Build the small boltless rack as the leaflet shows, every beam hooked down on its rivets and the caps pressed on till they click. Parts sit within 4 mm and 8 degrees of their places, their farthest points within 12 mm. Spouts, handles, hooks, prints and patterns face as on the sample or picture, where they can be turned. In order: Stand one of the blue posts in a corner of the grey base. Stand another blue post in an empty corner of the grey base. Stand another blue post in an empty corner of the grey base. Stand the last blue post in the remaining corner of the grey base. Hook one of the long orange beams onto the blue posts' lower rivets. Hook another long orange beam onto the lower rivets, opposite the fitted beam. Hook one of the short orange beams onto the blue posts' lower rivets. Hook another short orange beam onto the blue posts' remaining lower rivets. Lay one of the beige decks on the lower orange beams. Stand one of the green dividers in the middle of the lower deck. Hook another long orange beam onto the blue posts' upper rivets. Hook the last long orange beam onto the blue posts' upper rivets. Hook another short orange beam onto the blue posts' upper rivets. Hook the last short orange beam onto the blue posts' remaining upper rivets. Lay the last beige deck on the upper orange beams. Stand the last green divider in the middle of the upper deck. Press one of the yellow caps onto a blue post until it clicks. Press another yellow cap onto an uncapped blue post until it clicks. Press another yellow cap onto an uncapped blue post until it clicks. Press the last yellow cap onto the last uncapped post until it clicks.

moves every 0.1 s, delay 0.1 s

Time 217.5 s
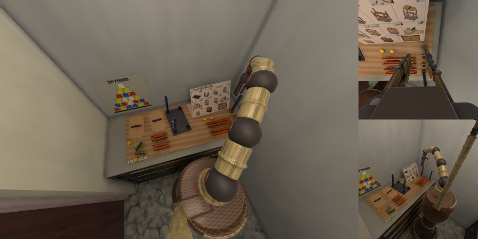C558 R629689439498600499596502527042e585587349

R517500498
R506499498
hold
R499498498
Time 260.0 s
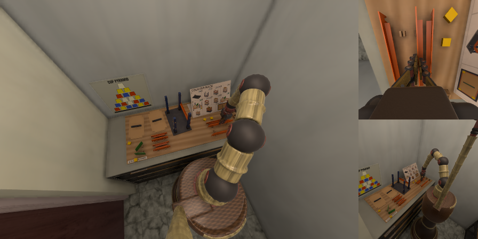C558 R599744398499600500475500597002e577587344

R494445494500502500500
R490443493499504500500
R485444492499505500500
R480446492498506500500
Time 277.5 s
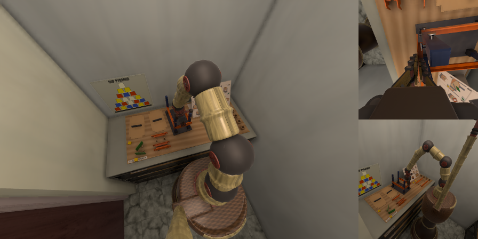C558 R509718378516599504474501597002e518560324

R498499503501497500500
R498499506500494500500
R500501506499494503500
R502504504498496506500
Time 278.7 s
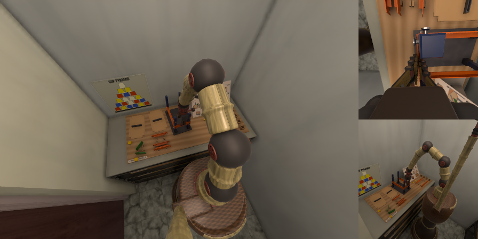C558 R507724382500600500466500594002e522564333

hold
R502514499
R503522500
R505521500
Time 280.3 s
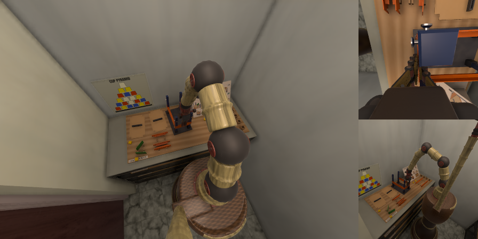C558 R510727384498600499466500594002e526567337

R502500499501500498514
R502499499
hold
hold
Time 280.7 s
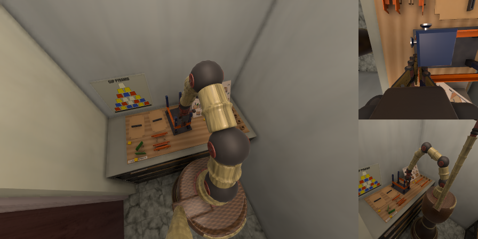C558 R509727382499600499467501594002e524566334

hold
R501499499
hold
hold
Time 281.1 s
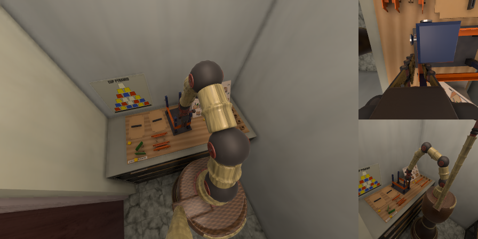C558 R509728381500600500467500594020e522566333

R501498499
R501493499
R501485498
R502475494
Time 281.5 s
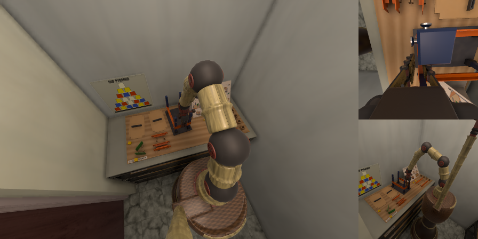C558 R509726381500600500466500594020e523565332

R502471486
R499477472500501500500
R493489458
R482502453499501500500
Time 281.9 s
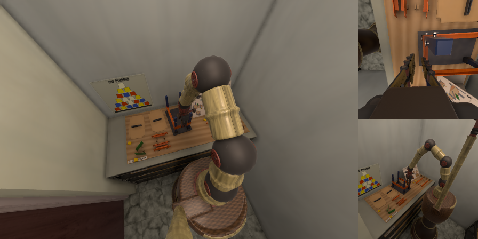C558 R508717373500600500467500595020e524557324

R470510457499502500500
R461517465
R456519473500502500500
R452520481
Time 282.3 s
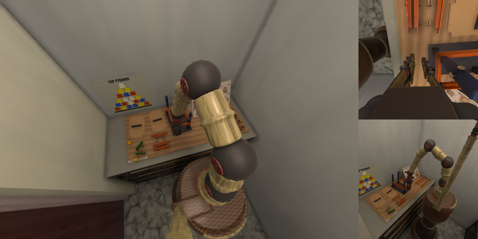C558 R493723356501600500470500595020e512558318

R450521488499501501500
R449522496499502502500
R450522505
R452521515500502501500
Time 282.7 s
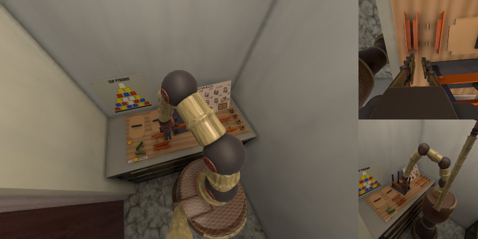C558 R472732354501600500472501596020e498567320

R456521524
R466519529500501501500
R477516530500501502500
R487511525501501502500
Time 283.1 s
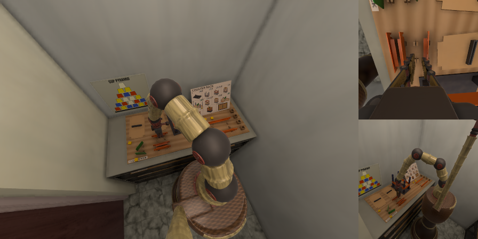C558 R458741364501600499474502596020e490579326

R494506517501501501500
R499502508
R500499502
hold
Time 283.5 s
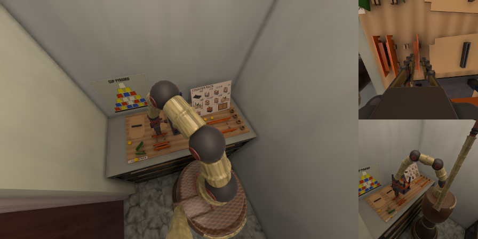C558 R455743369501600499475501597020e488582329

hold
hold
R501502500
R501505499500500501500
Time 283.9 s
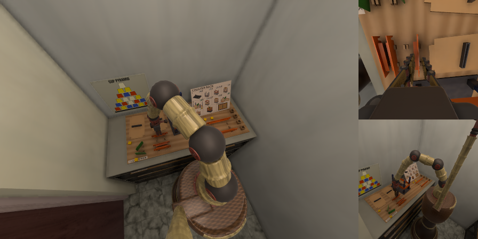C558 R455743369501600500475501597020e488582329

R501509499
R501512499500500501480
R501511499
R501507499501500500500
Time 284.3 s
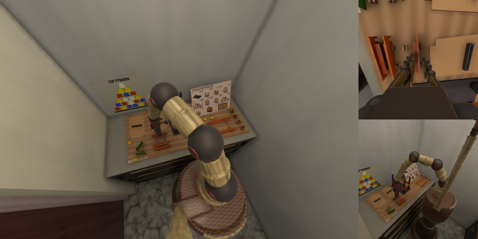C558 R455748369500600499475501597020e487585330

R501502499
hold
hold
hold
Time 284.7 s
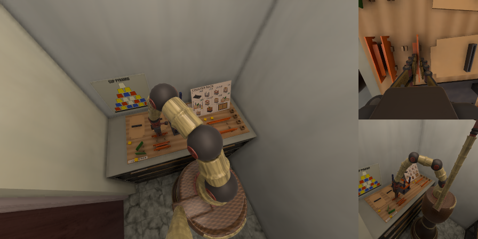C558 R455749369500600500474500597005e487587331

hold
hold
R501492499
R501484500
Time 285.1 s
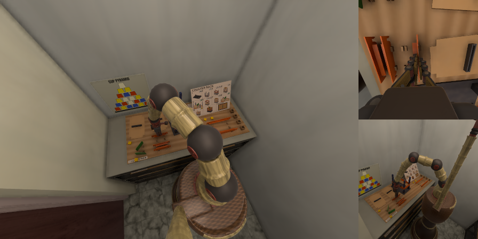C558 R455749369500600500475500597002e487587331

R502471501
R503461502
R504452507
R506447513500499499500
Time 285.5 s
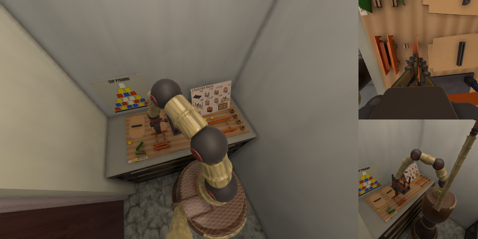C558 R456737370500600500474499597002e490579328

R508446520500499498500
R509447525500499498500
R511450530500498498500
R512452533500498498500
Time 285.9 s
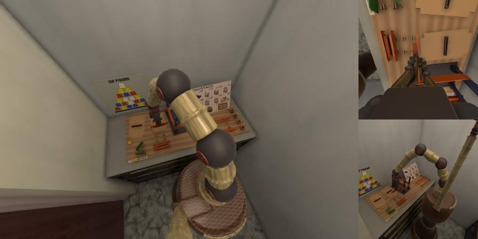C558 R458716379501600501473500596002e497566324

R514455535501498498500
R515458536501498497500
R516459539501498497500
R516461540501498497500
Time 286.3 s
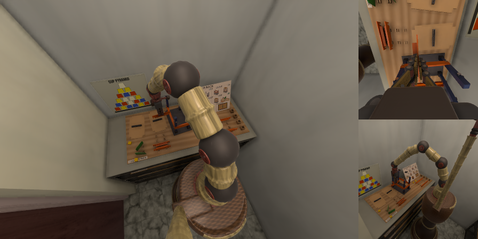C558 R463698394504600501470500595002e503560324

R516463541501498497500
R516465542501497497500
R517466544501497498500
R518468545501498498500
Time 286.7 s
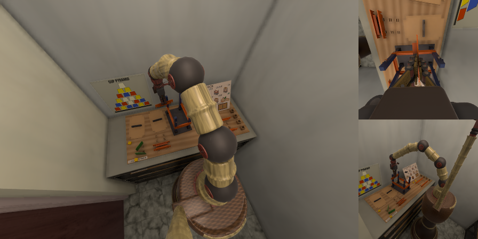C558 R470681414508600502466501594002e508561330

R519472546502498497500
R519477548502497497500
R519488549501497497500
R518501548501497497500
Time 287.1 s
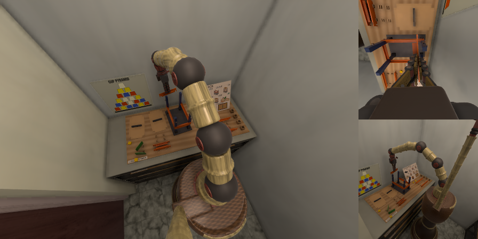C558 R477673431511599503463501593002e509565336

R516522540502498497500
R512538529502498498500
R508547516
R504547507
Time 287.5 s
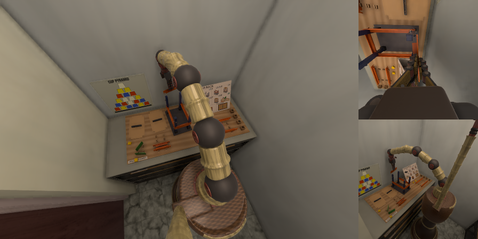C558 R482686447515599504460502592002e509583350

R502543501
R501537499
R501535498
R501534498
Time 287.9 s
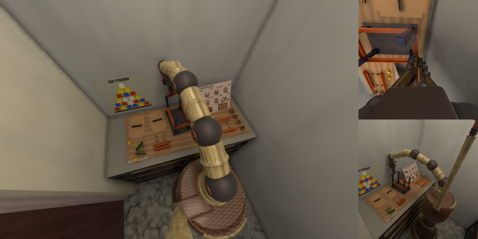C558 R483701448515599505460502592002e508590353

R501533499
R502529499
R503523497
R504515497
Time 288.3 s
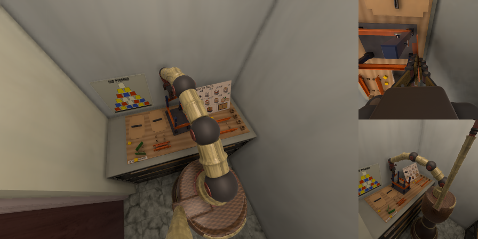C558 R483715448515599505460502592002e507598355

R503506498
hold
hold
R501498499
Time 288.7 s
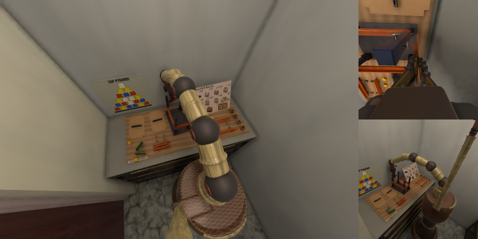C558 R483718448515599505460501592002e507600356

hold
hold
hold
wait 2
R502498496500499500500
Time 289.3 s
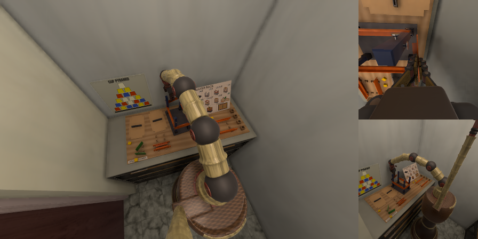C558 R483718448515599505460501592002e507600356

R502499494
R503499493
R503499493
R503498493
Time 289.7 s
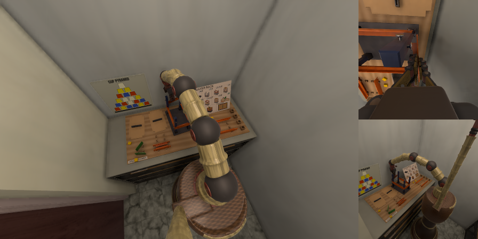C558 R484719446515599505459501591002e507598355

R502498494
R502499493500503500500
R503499492500505500500
R504501493499505502500
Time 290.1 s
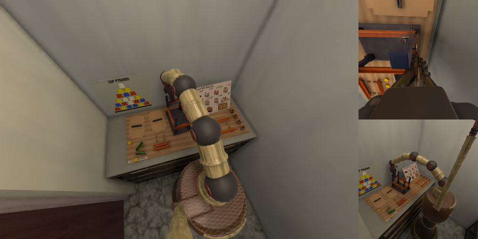C558 R484719443515599505463501593002e507596354

R505502496498504505500
R506505498496503510500
R505505499495501512500
R504506499497500509500
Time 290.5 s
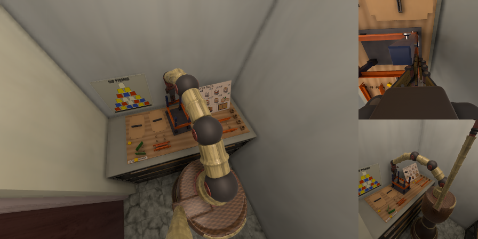C558 R486721442506600500466502594002e510596356

R502508498
R501512497
R500515497
R500515497
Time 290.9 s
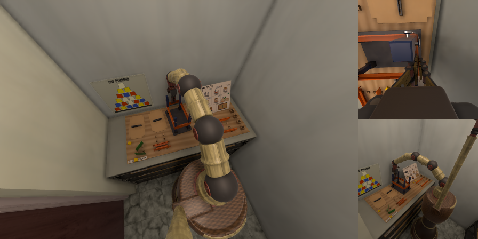C558 R485723444501600499466501594002e512599359

hold
hold
hold
R501515496
R501523496
